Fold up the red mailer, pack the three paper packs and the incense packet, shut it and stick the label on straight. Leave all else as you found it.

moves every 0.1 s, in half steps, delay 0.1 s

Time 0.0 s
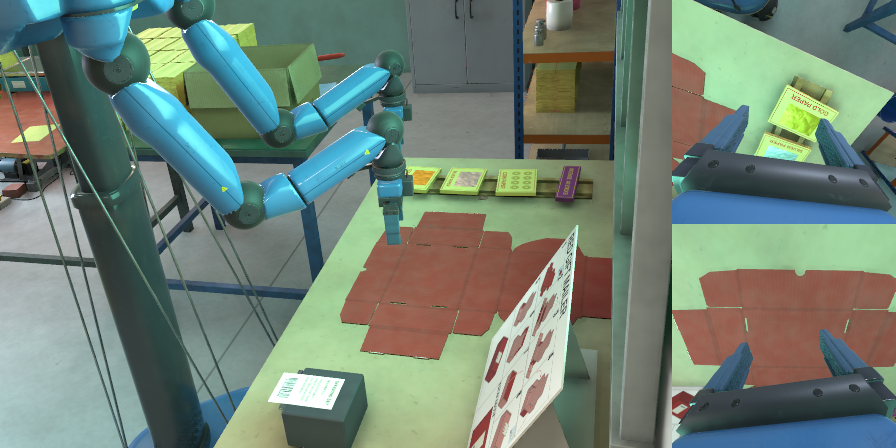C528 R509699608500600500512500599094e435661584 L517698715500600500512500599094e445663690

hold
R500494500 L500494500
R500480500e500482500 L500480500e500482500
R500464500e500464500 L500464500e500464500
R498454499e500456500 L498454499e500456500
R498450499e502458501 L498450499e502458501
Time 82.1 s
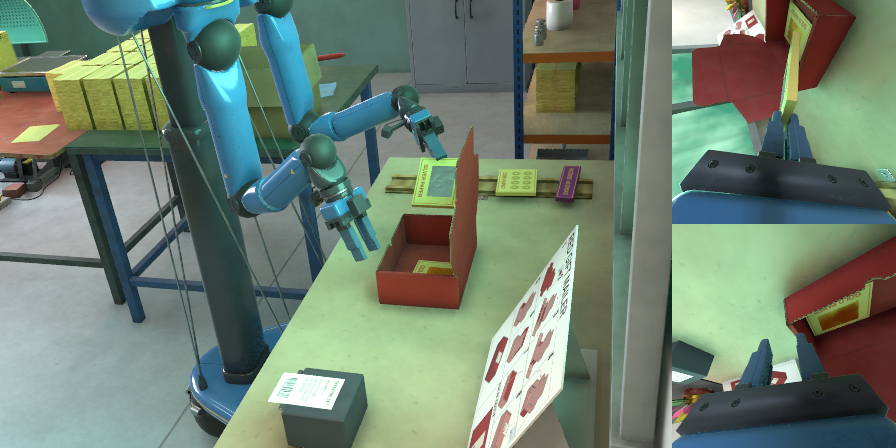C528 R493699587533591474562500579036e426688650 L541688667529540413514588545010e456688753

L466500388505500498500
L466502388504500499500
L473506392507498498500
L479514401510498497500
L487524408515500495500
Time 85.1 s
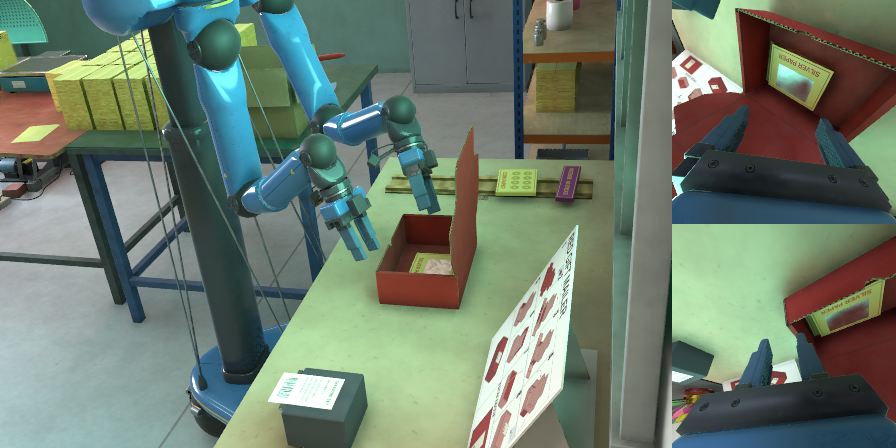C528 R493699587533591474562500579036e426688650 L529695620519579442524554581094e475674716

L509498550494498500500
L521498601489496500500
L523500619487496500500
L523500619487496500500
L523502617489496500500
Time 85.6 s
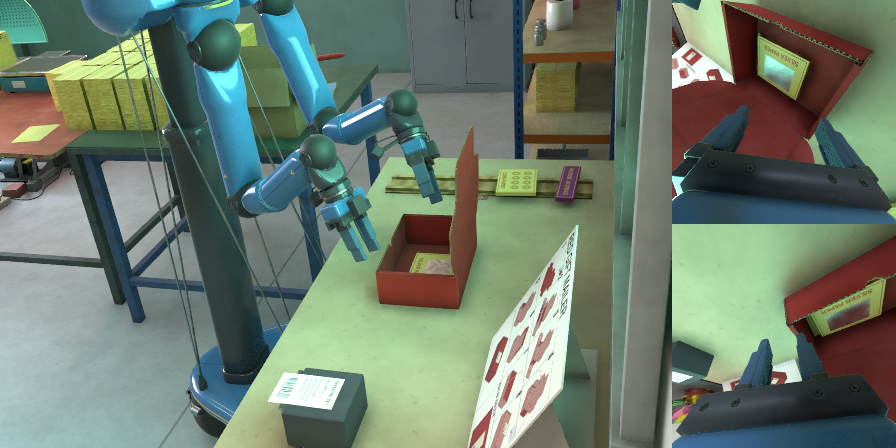C528 R493699587533591474561500579036e426688650 L532695637520575437523559578094e472680729

L522502615490496498500
L524500615488494498500
L528500615487494500500
L546500606485494501500
L568500595483492500500
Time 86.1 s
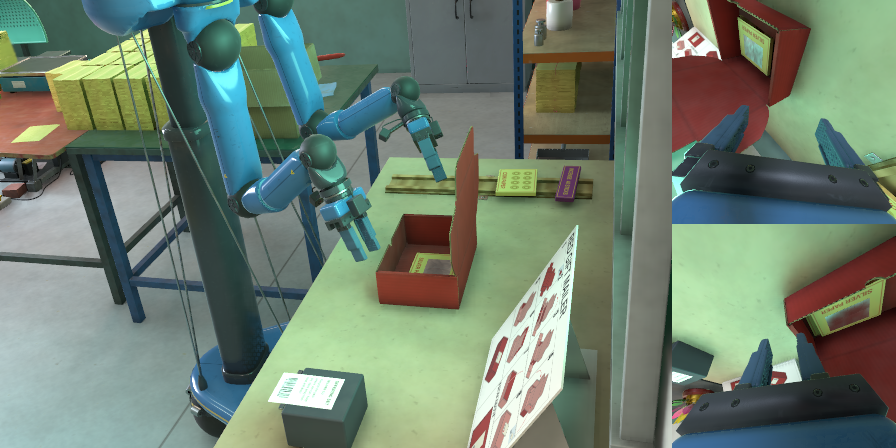C528 R493699587533591474561500579036e426688650 L539695669523568430519567572094e463687748

L586502578481490499500
L600502564479490499500
L601504562479490499500
L599508568479492499500
L590514575482492498500
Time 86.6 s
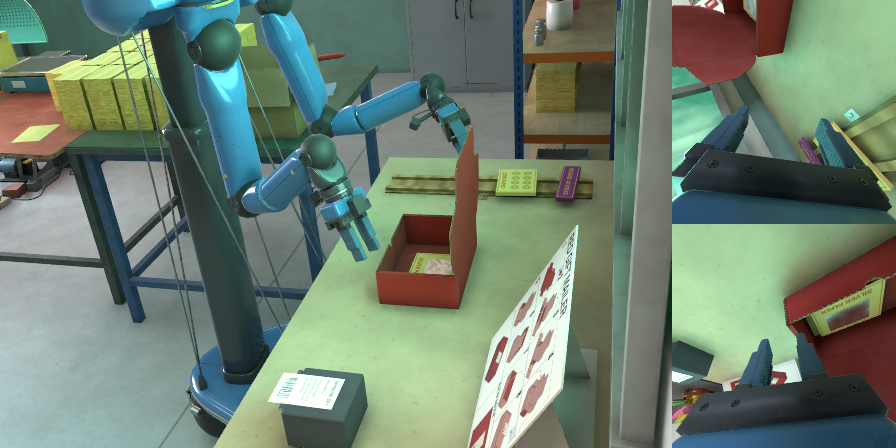C528 R493699587533591474562500579036e426688650 L563696690529553421514580559094e471685753

L583520581484492498500
L580524585485492501500
L577526586485492499500
L575526585485492499500
L571524579485492499500
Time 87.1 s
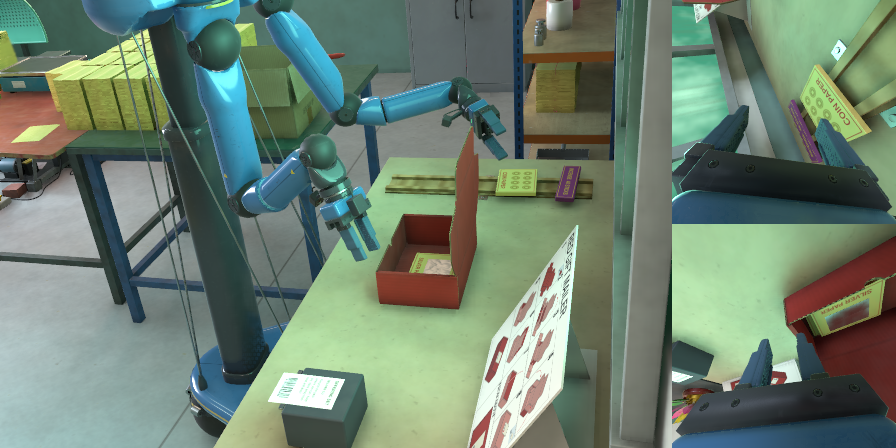C528 R493699587533591474561500579036e426688650 L587701712535539415512588545094e487679759

L542514549
L512504515
L500500500
hold
hold
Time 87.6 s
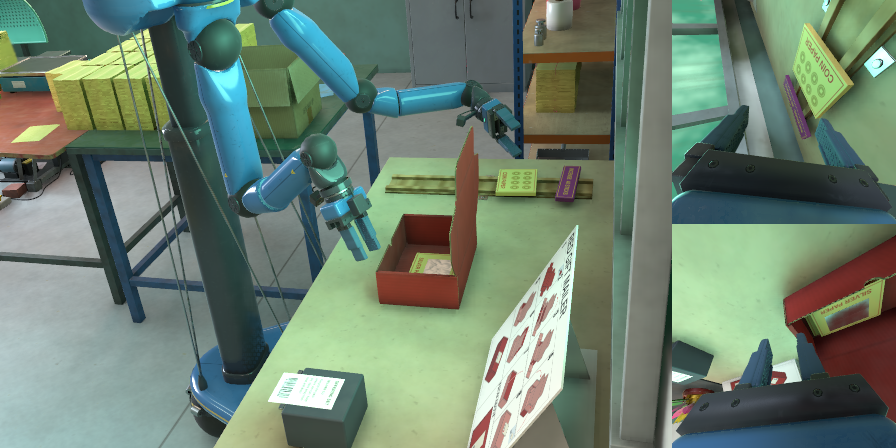C528 R493699587533591474562500579036e426688650 L597705724538533414511591540094e496674764

hold
hold
L501502498
hold
hold
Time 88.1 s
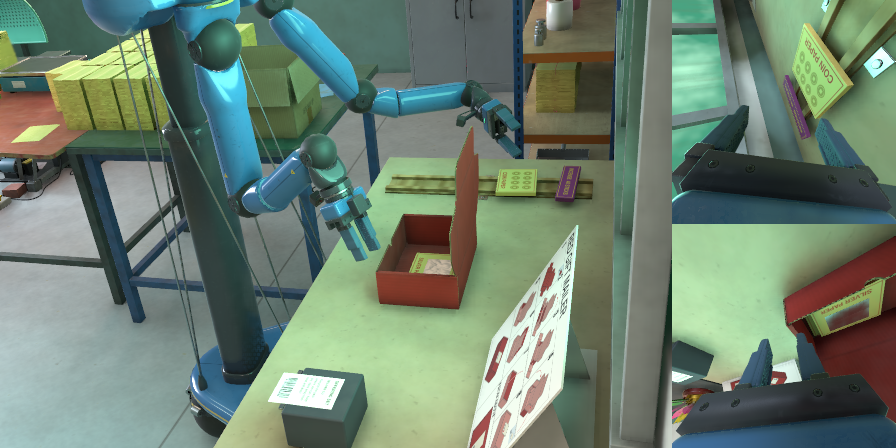C528 R493699587533591474562500579036e426688650 L597705723538533414510591540094e496674764

hold
hold
L506530496
L513558488
L509554480
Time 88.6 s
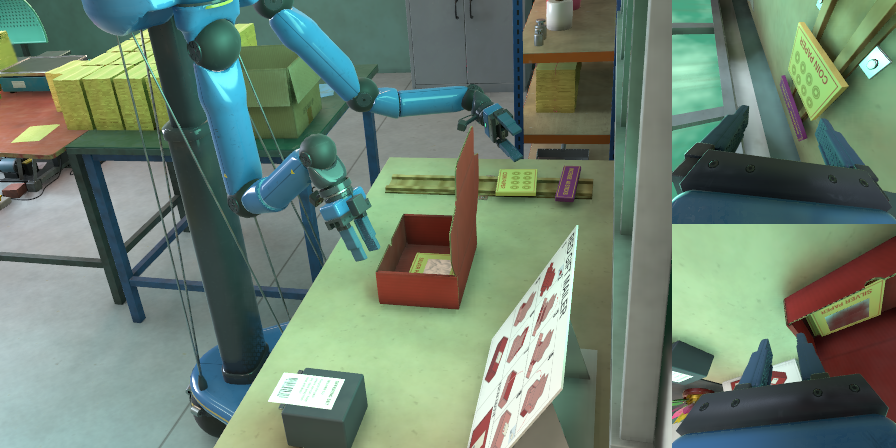C528 R493699587533591474562500579036e426688650 L598710722538533414510591540094e497673764

L504536476
L498518471
L492504469
L492502480
hold
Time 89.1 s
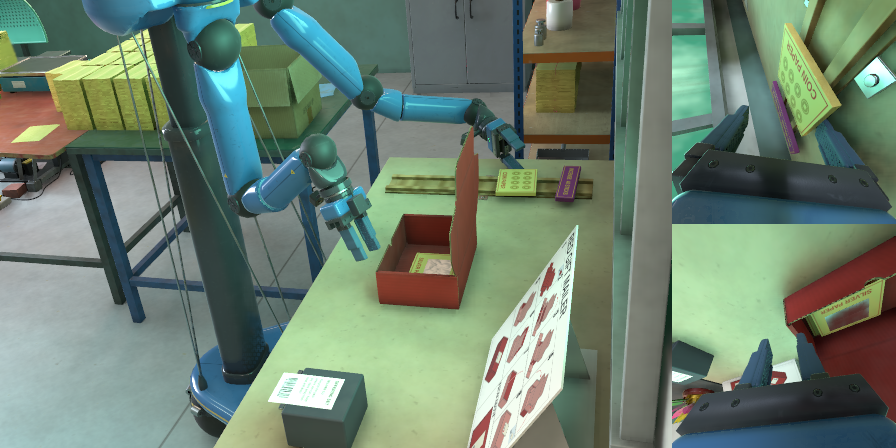C528 R493699587533591474561500579036e426688650 L598716716538533414511591540094e501671761

hold
L500502500497500501460
L500500500497500501460
L500502500500500500460
L501502498500500500460
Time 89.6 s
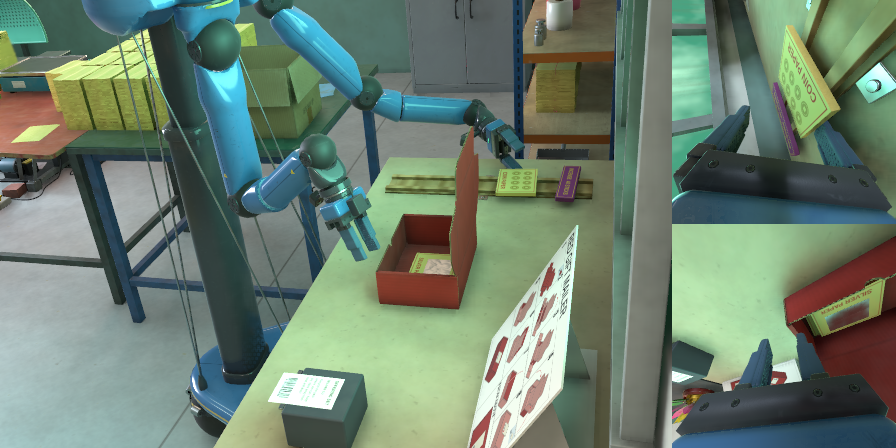C528 R493699587533591474562500579036e426688650 L598717715538533414510591539084e500671761

L500498500500500500460
L500496500500500500460
L500498500500500500460
L500498500500500500466
hold
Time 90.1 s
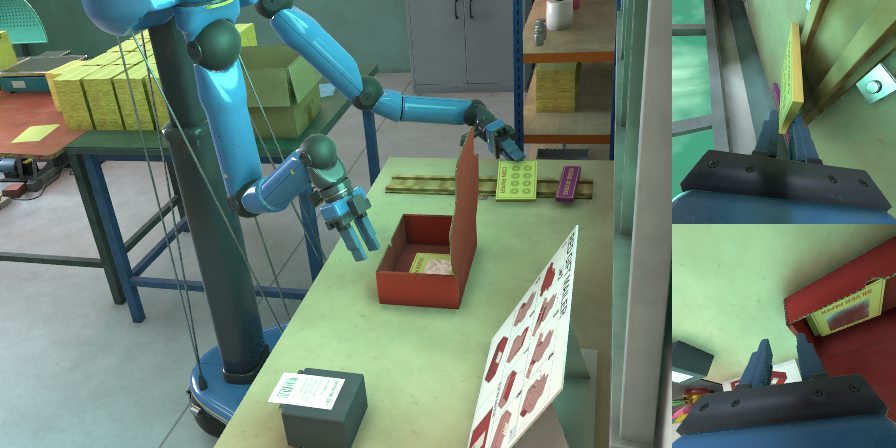C528 R493699587533591474562500579036e426688650 L598717715538533414510591539013e500671761

hold
L501498503
L499480502
L499458502
L496444501
L493438502
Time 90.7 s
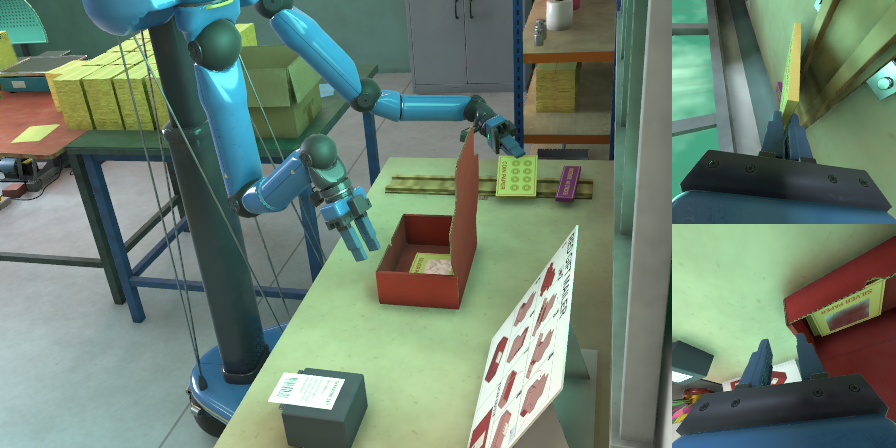C528 R493699587533591474562500579036e426688650 L598712715538533414510591540010e498673761

L489430502
L489430502
L493456502
hold
L500498500
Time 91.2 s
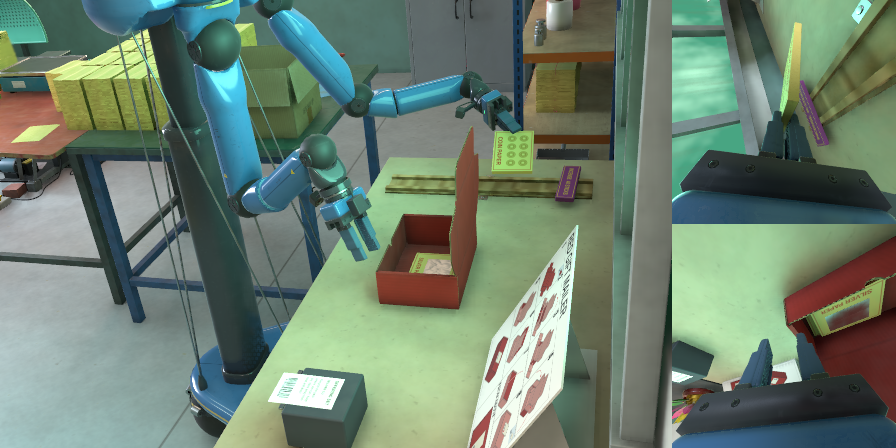C528 R493699587533591474562500579036e426688650 L596696716538534414510591540010e494676761

hold
L493496495
L455484477503500499500
L415472458
L397468450503502499500
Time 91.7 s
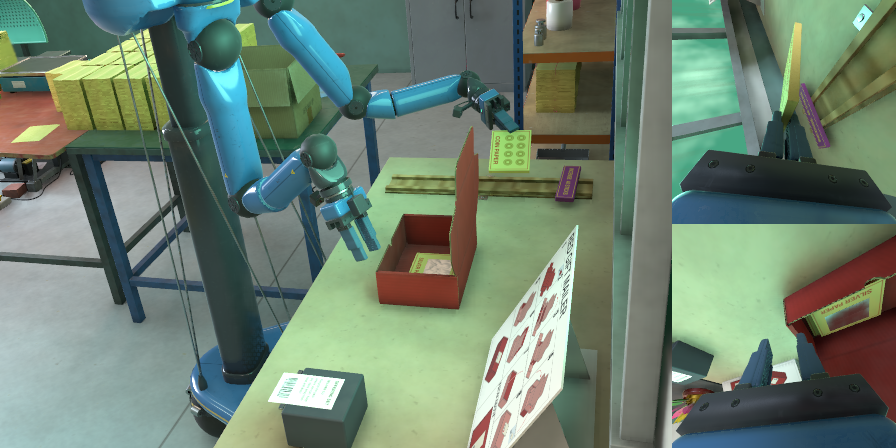C528 R493699587533591474562501579036e426688650 L592694714538534414510591541010e489678760

L394472446503504499500
L396484447501504498500
L397492445
L400496442
L404498435
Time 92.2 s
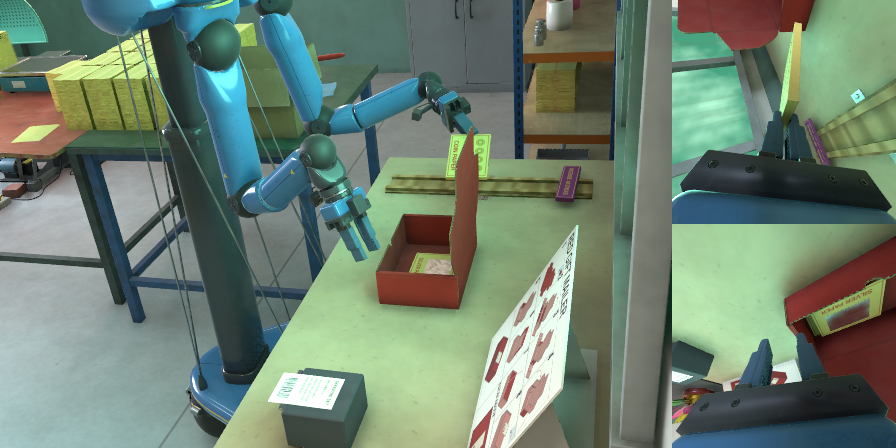C528 R493699587533591474562500579036e426688650 L563688699538536415512590543010e464687756

L421500418500504500500
L442502402503504499500
L461502392504502499500
L471502387504500499500
L473500386504500499500
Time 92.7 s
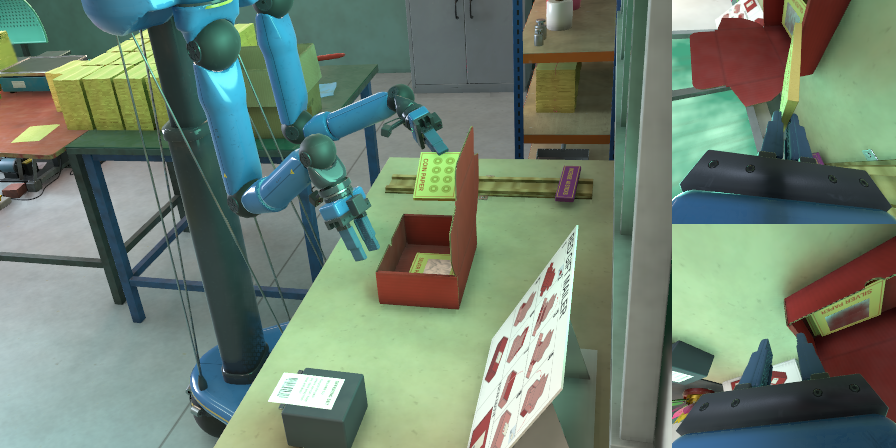C528 R493699587533591474562500579036e426688650 L543688675537537415513589544010e451688756

L473500386504502499500
L472500385505502498500
L473502386
L478504392505502498500
L482510398510502497500
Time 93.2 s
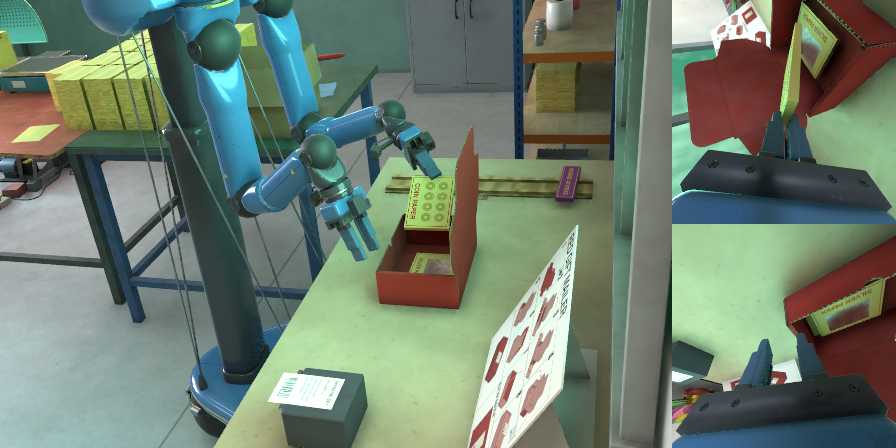C528 R493699587533591474562501579036e426688650 L535689644537540416515587548010e459687746

L488518404511500498500
L494524413514500497500
L498530431514500497500
L500536453510500497500
L500540477504500499500
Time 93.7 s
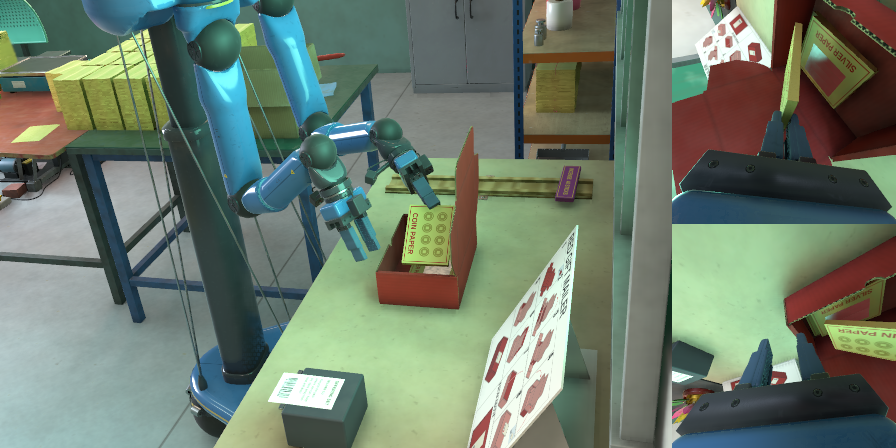C528 R493699587533591474562500579036e426688650 L532694619538548421518580557010e466682730

L500538494502500501540
L501524498503500499540
L501512498503500499540
L501508498503500499540
L501508498504500499540
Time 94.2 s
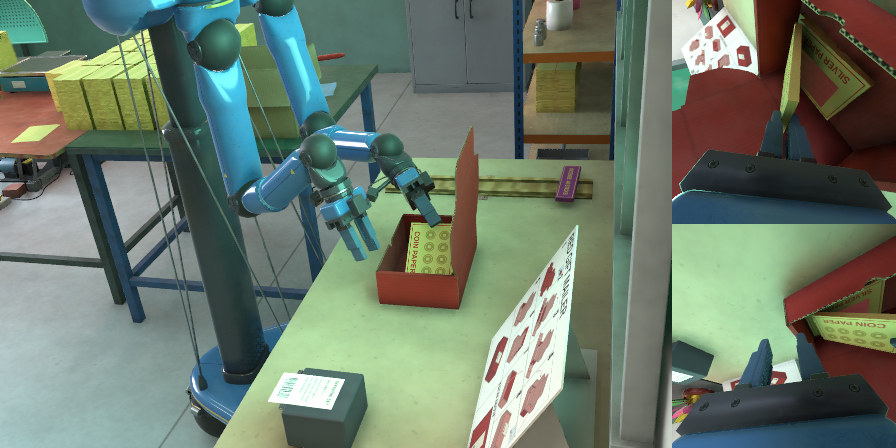C528 R493699587533591474562500579036e426688650 L532703615538550422518578560018e466681728

L499508497504500499540
L499508497503500499540
L499506497503500499540
L501508498504500499536
L500524500516508504500
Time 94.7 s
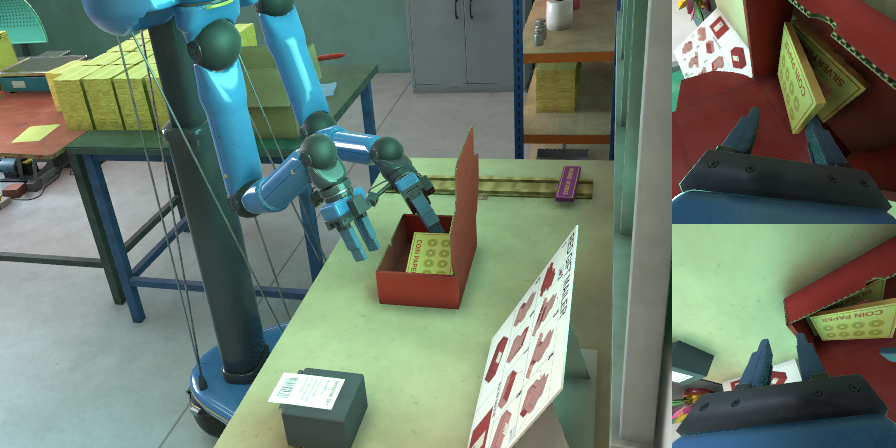C528 R493699587533591474562500579036e426688650 L531705614539552424519576562073e466681727

L500540500527516508500
L501542496533518510500
L501530498533516510500
L502476513521510508500
L500422528
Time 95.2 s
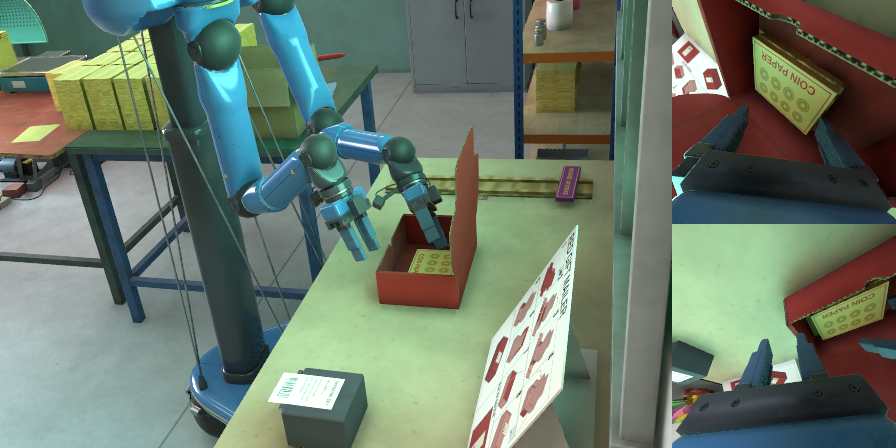C528 R493699587533591474562500579036e426688650 L532714614526571435523561576094e473676719

L494396528
L491398520
L495436509
hold
hold
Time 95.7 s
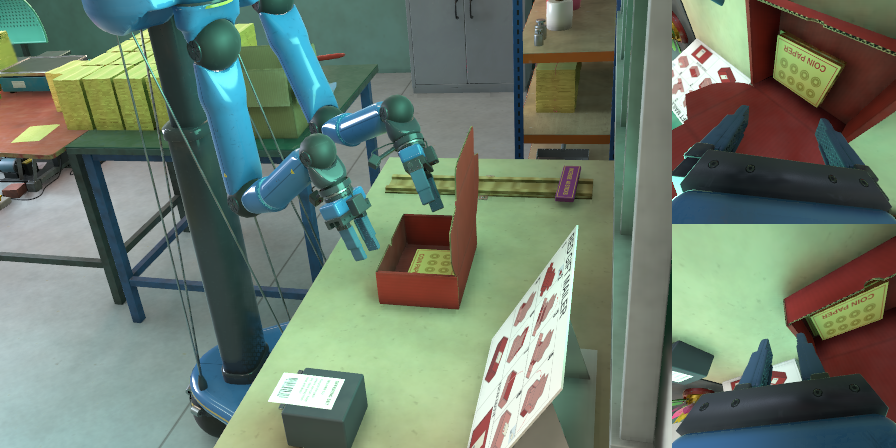C528 R493699588533591474562500579036e426688650 L531692620524573437524559577094e474675719

hold
hold
hold
L497496501
hold
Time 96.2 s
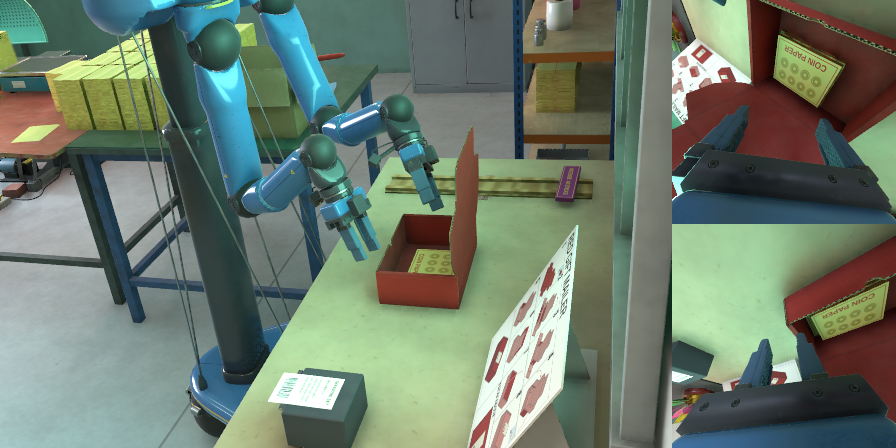C528 R493699587533591474562500579036e426688650 L531692619524574437524559577094e474675718

hold
hold
L507502551513516494472
L516506602524532487500
L520508620526538486500
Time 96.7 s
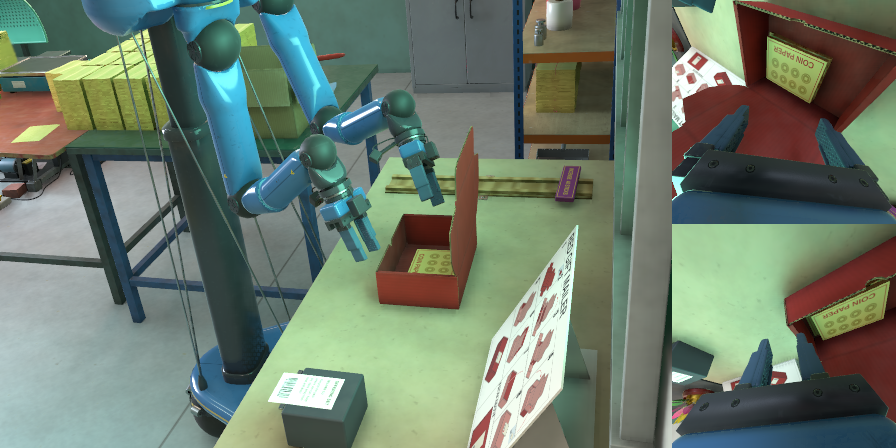C528 R493699587533591474561500579036e426688650 L532692627521577440532553579094e474676720

L519508622528538487500
L520508620528538487500
L520510620528538487500
L522508621528536487500
L526510622528536487500
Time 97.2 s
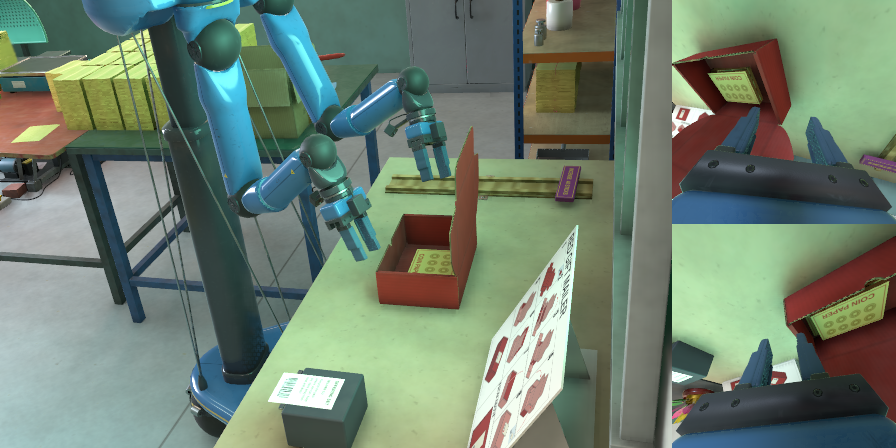C528 R493699587533591474562500579036e426688650 L537694660513588455565527571066e476680732

L535512621526534488500
L544514618523530489500
L553516611521526490500
L561518607518524492500
L565520607518522492500
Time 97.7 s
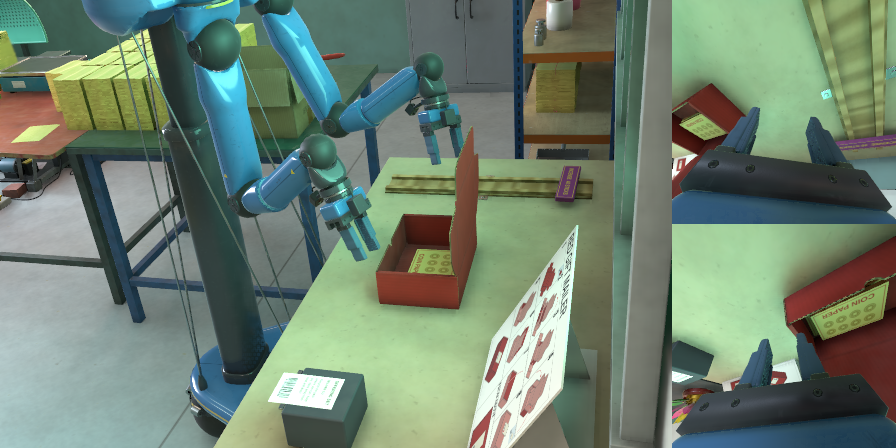C528 R493699587533591474561500579036e426688650 L549698692512595470585506552066e479681740

L565520607518522492500
L564518604516522491500
L564518604516520491500
L563518606516520491500
L566518605516520491500
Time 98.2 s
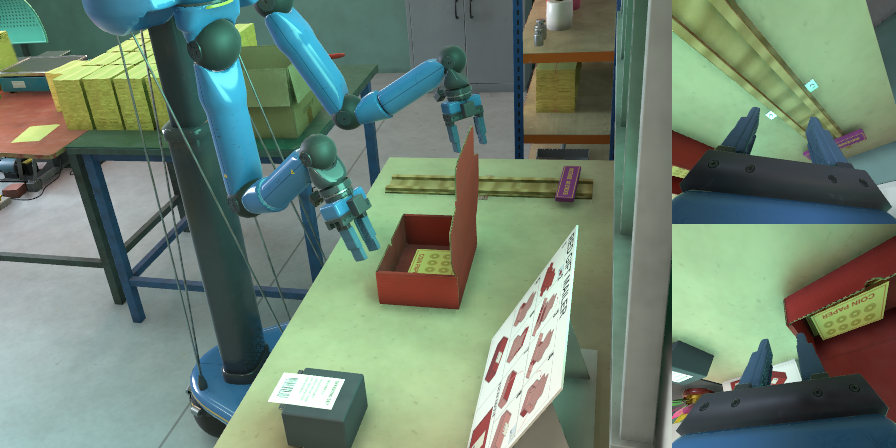C528 R493699587533591474562500579036e426688650 L567703721514597482594492533066e487679747

L566518605517520489500
L566516605517522489500
L566518605518522492500
L568518606518520492500
L568516606517520489500
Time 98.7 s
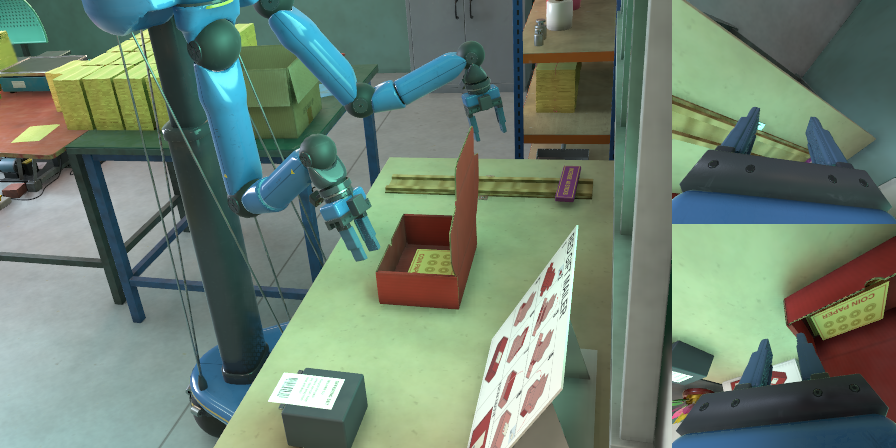C528 R493699587533591474562500579036e426688650 L586709750519598493598482511066e496674755

L561514597514520490500
L538508561511512493500
hold
L502498501
hold
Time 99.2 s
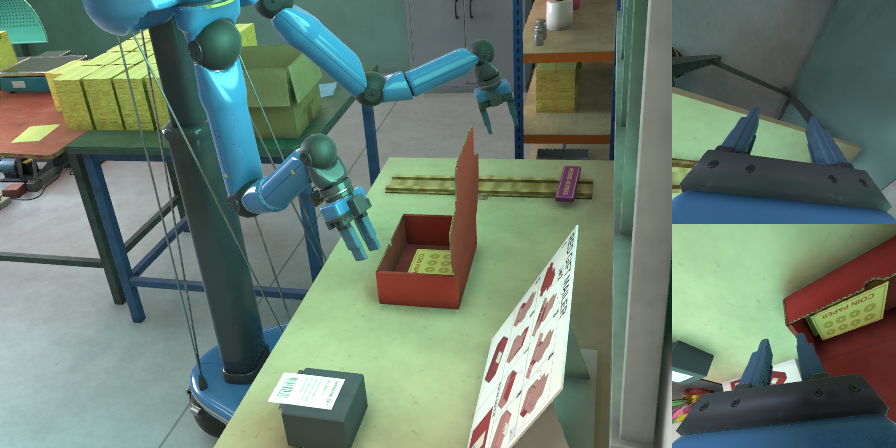C528 R493699587533591474562500579036e426688650 L596711766524597500597476498066e504669761

L500500500500500500500 B500500499
B503501491
B507501476
B512502459
B516502447
